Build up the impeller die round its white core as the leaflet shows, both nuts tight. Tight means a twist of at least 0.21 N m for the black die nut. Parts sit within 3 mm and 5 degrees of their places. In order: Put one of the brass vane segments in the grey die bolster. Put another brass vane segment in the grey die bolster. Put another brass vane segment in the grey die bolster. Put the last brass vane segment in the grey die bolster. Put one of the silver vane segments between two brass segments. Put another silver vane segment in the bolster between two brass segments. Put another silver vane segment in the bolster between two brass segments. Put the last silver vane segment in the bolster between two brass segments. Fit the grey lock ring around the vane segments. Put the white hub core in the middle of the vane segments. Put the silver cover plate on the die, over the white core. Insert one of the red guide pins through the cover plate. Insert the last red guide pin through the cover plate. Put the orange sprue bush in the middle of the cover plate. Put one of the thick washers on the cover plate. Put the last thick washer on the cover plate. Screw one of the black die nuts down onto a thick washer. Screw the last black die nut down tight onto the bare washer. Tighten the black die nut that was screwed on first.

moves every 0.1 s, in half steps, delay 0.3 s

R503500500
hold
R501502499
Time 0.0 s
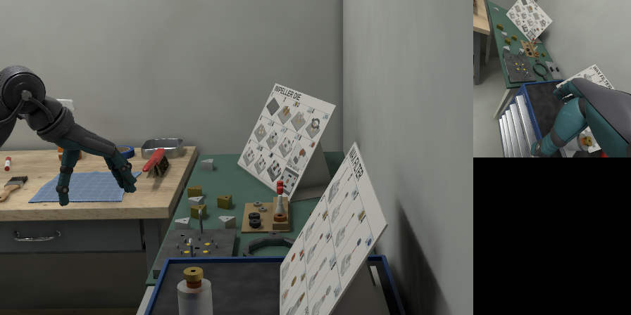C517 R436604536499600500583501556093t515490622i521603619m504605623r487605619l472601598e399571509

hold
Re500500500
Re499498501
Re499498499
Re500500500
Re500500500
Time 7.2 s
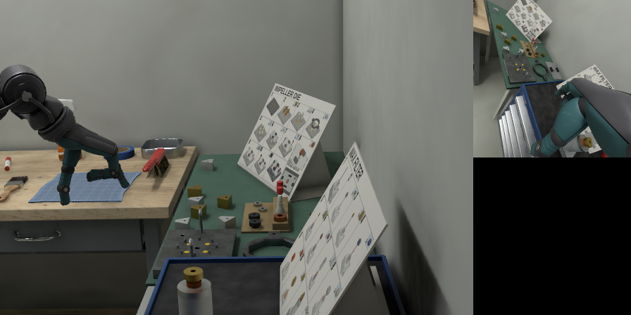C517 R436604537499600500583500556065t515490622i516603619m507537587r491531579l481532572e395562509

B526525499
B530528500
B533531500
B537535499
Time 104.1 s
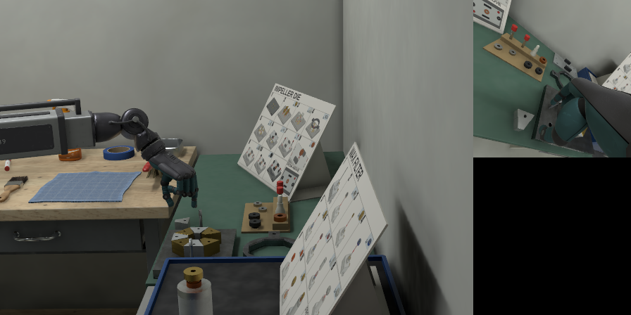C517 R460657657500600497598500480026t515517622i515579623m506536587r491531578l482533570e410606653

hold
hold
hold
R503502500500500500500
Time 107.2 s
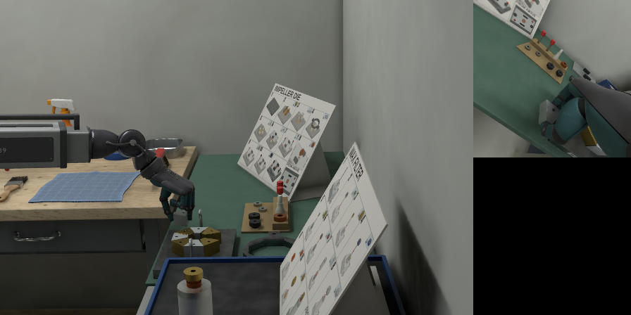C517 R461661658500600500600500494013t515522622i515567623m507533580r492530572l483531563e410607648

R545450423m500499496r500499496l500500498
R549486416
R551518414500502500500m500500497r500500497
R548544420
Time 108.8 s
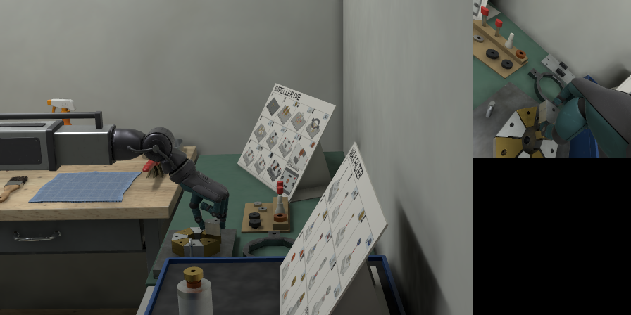C517 R482656620500600500600500493013t515522622i515567623m507533570r492529564l483531556e430605619

R503508503
R501508501
R501508501
R501508501
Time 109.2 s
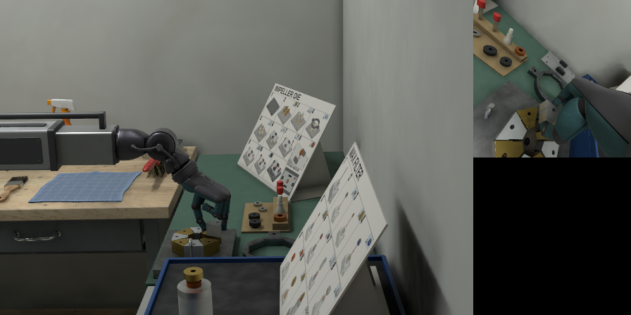C517 R483658621498600497600502491013t515522622i515567623m507533570r492529564l483531556e432606621

R501508501
R501508501
R499508501
R497506500
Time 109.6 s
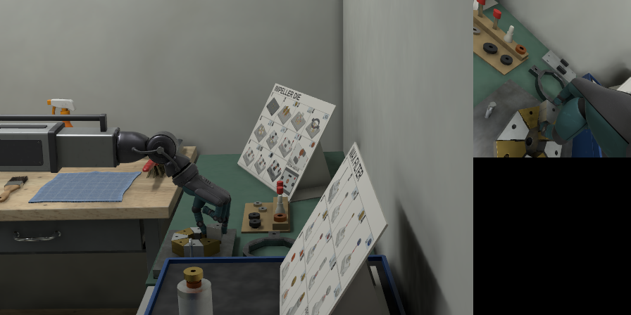C517 R483660621498600496600502491013t515522622i515567623m507533570r492529564l483531556e432607621

R497506500
R496506501
R496506501
R497508503
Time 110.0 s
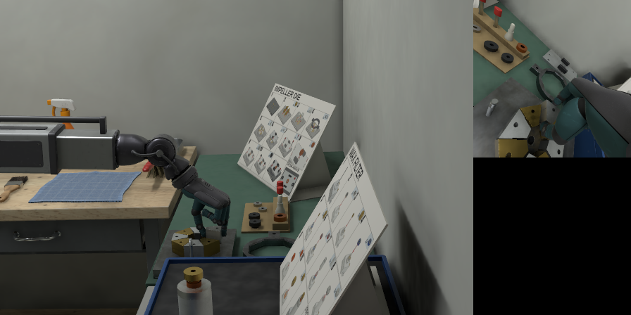C517 R482661621498600496600501491013t515522622i515567623m507533570r492529564l483531556e431609621

R499508501
R499510501
R501510501
R501510501
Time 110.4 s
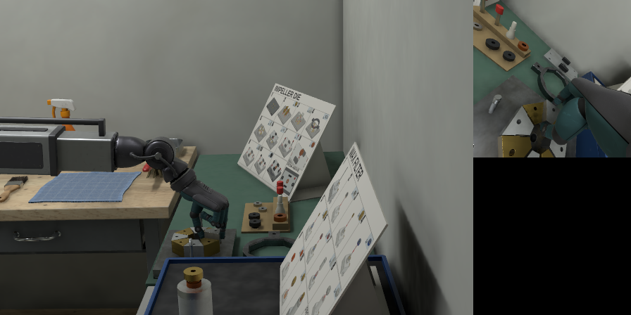C517 R482663621498600496600501491013t515522622i515567623m507533570r492529564l483531556e430610621

R501512501
R501512501
hold
hold
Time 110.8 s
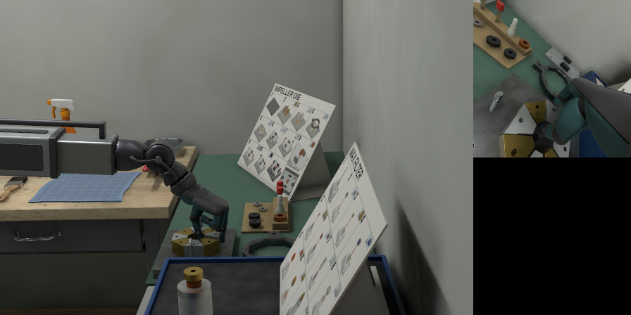C517 R482665621498600496600501491013t515522622i515567623m507533570r492529564l483531556e430612621

R500504503t502517495i503483496
Rt501507499i501494499r500500499
Rt500499500i500501500r500500499
Rr499500500
Rt500499500r499500500
Rt500499500i500500499r500500499
Rt500497500i500502500m500500501r501500500
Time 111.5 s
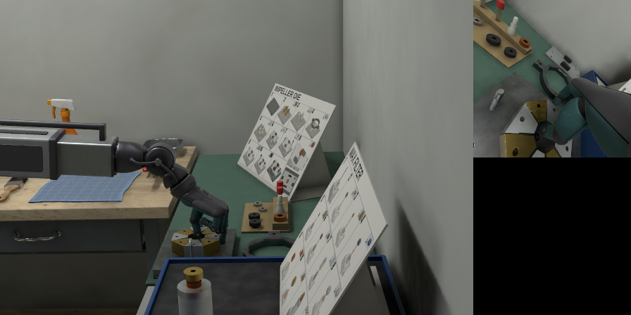C517 R481666621498600496600501491015t515521622i515569623m507533570r492529564l483531556e430613621

Rt500495500i500508500m500500504r500500503l500500502
Ri500508501m500501506r499501506l500499506
Rt501499500m500502510l500500509
Rm500502507l500500508
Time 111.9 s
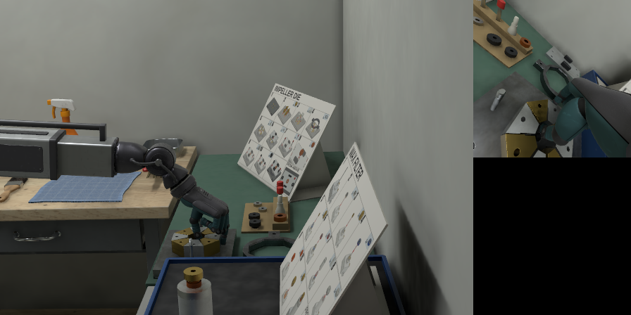C517 R481666621498600496600501491017t514519622i515570623m507533570r492529564l483531556e430613621

Rm499503505r500501503l500501507
Rm499501503r500501503l500501506
Rm500501503r500501503l500502505
Rr500501503l500501502
